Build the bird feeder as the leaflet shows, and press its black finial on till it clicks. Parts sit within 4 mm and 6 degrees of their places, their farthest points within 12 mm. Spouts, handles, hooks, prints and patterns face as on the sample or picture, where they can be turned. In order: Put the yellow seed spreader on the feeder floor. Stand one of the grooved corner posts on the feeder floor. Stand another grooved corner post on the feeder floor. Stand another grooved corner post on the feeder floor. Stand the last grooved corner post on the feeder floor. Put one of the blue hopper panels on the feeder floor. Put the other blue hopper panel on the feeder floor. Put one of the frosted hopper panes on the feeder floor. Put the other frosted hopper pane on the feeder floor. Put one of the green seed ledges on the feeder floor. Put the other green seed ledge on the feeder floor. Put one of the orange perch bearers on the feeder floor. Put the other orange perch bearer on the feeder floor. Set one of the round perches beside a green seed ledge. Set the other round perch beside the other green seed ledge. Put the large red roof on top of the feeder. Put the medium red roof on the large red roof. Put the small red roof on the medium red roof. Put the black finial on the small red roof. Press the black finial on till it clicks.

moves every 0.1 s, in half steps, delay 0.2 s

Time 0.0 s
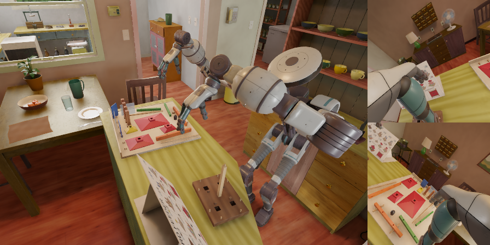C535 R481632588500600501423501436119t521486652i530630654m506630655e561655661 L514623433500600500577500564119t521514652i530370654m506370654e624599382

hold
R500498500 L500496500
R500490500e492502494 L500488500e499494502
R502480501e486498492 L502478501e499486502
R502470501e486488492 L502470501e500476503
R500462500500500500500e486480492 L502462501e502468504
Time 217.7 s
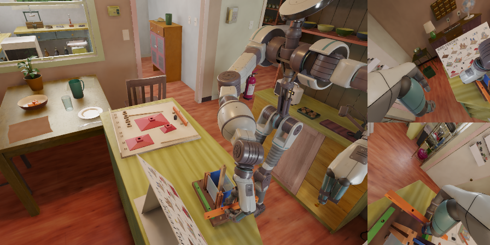C535 R548684367459590514525525407008t520530656i529558648m506558647e562609494 L602616338500600500577500563015t521467653i523417655m508446593e731581389

hold
hold
hold
R502502501500498500500
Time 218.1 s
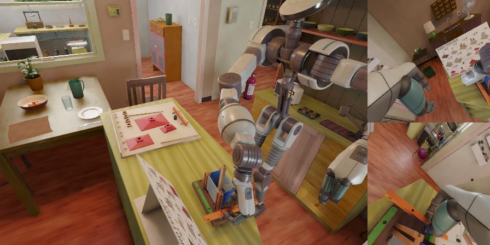C535 R548686367459590514525525407008t520530656i529558648m506558647e562610494 L602616338500600500577500563015t521467653i523417655m508446593e731581389

R503508502502496501500
R502512501
R503512500
R502512501
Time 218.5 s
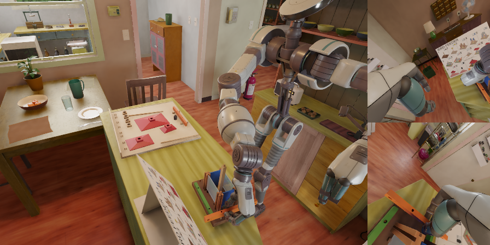C535 R548688368458590513527526407008t520530656i529558648m506558647e562611494 L602616338500600500577500563015t521467653i523417655m508446593e731581389

R500510500
R500510500
R500498500
hold
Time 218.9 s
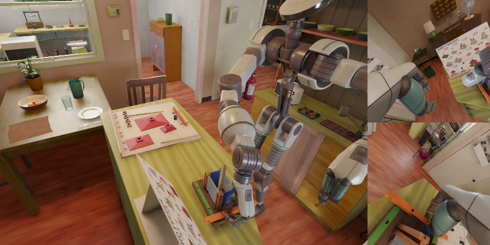C535 R548689368458590513527526407008t520530656i529558648m506558647e563612494 L602616338500600500577500563015t521467653i523417655m508446593e731581389

hold
hold
hold
hold
hold
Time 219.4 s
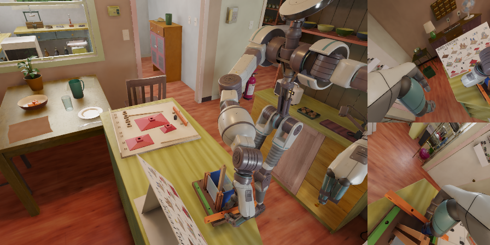C535 R548689368458590513526526407008t521530656i529558648m506558647e563612494 L602616338500600500577500563015t521467653i523417655m508446593e731581389

R498502499500500497500
R498502499500498493500
R497506500
R498508499501500496500
R500512500
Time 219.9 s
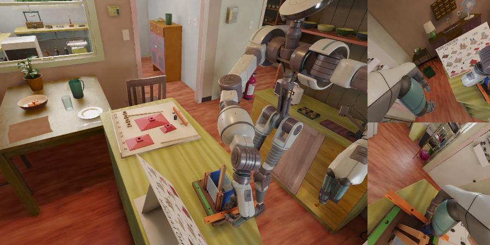C535 R548690367461591513528525407008t521529656i529557648m506558647e563612494 L602616338500600500577500563015t521467653i523417655m508446593e731581389

R500514500
hold
Rt501502497i501500499m501501498
Rt500498497m501502498
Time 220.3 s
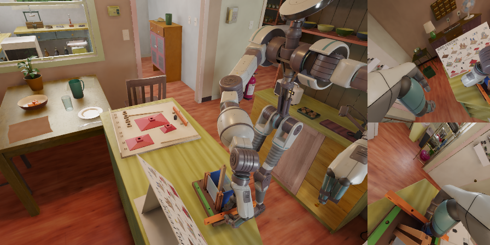C535 R548691367462591513528525407008t520529656i529557648m506558647e565613493 L602616338500600500577500563015t521467653i523417655m508446593e731581389

Rt500496497m501503499
Rt500501498i500499499
Rt500502500m500500501
Rt500502501i500500501m499498500
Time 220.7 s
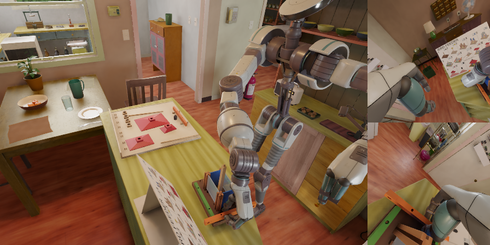C535 R548692367462592513528525407012t521527652i530558647m507560645e565613493 L602616337500600500577500563015t521467653i523417655m508446593e731581389

Rt500500502i500501501m499499500
Ri500501500
R500502500t500499501i500502500m500502501
Rt500498500i500503500m500503500
Rt501497499i500512503m500512503
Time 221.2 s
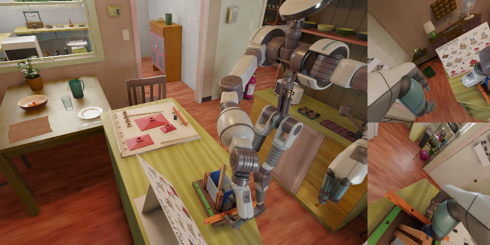C535 R548692367462592513528525407012t520527654i530559648m506560645e565613493 L602616338500600500577500563015t521467653i523417655m508446593e731581389

Rt501497499i500520505m500520506
Rt501496499i500523505m500521507
Rt500496499i500520503m500519505
Rt500498500i500513502m500513503
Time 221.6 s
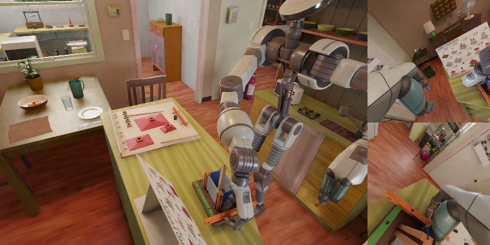C535 R548692367462592513528525407030t521524654i530575652m506575650e565613493 L602616338500600500577500563015t521467653i523417655m508446593e731581389

Rt500501500i500507501m500509502
hold
Ri500502500
Ri500501500
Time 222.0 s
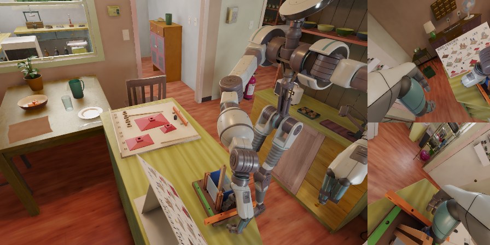C535 R548692367462592513528525407049t521522653i530591655m506592654e565613493 L602616338500600500577500563015t521467653i523417655m508446593e731581389

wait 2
R500498500
R500484500
R500466500
R500446500
R499428502
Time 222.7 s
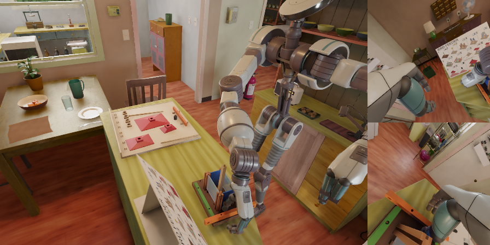C535 R548690367462591513528525407049t521523653i530592655m506593655e563612494 L602616337500600500577500563015t521467653i523417655m508446593e731581389

R497410500e475450504
R500398500e476442502
R498392503e476442505
R493394510500502500500e474446511
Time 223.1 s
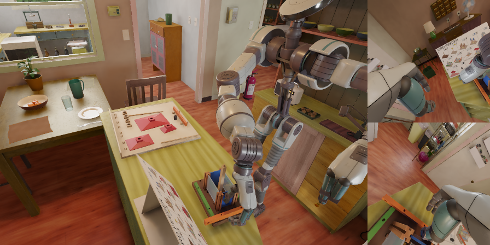C535 R548673367462591513528525407049t521523653i530592655m506593655e558602495 L602616338500600500577500563015t521467653i523417655m508446593e731581389

R478402526500506500500e458450526
R462418544497512500500e442458544
R442456564497516500500e426480562
R433488577496518502500e423496577
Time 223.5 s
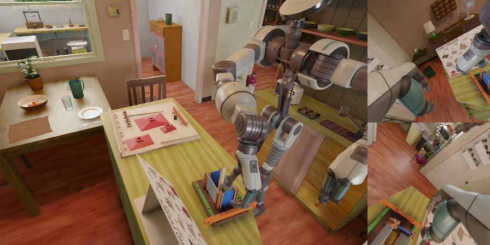C535 R544649373462591514524524406049t521523653i530592655m506593655e548592501 L602616337500600500577500563015t521467653i523417655m508446593e731581389

R431524583496518502500e426516582
R435534581496518502500e436520582
R441544583496518502500e442524581
R447546585496518502500e446524582
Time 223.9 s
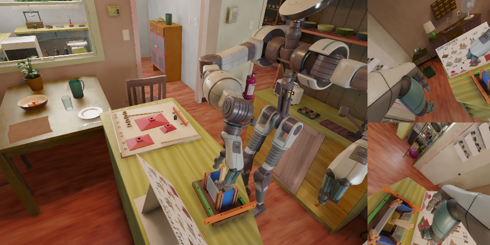C535 R532649388462591514512521403049t521523653i530592655m506593655e532593519 L602616338500600500577500563015t521467653i523417655m508446593e731581389

R456546589496518502500e452526584
R462546591496520502500e458526586
R470548595496520502500e461526586
R478548596496518502500e466528587
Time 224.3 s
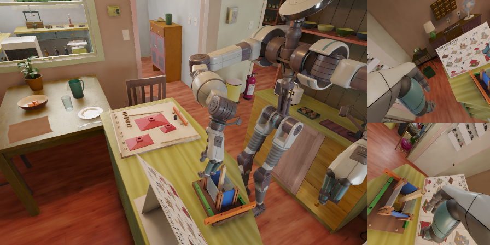C535 R520660409462591516496516401049t521523653i530592655m506593655e522599538 L602616338499600500577500563015t521467653i523417655m508446593e731581389

R487546598496518502500e473530587
R493542597496520502500e478528586
R503546600496518502500e484530582
R510548600498518503500e486532582
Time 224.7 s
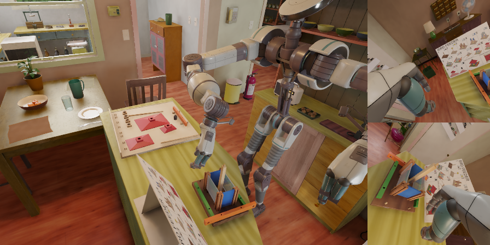C535 R517669428463591517484512402049t521523653i530592655m506593655e515605557 L602615338499600500577500563015t521467653i523417655m508446593e731581389

R513544600498518503500e492530578
R517542598496518502500e494530578
R518542593496518502500e498530573
R517538588499516502500
